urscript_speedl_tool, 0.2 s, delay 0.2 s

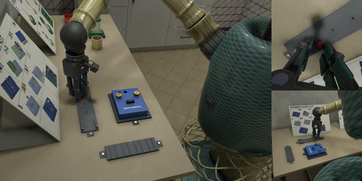R -171 573 695, 0 100 0, -52 0 -86, 26. Camera 609, 6 62 78, 100 -9 0

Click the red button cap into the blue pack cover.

speedl(in_tool([-0.002, -0.001, 0.003, 0.00, 0.00, 0.00]), a=5)
rq_move(254)
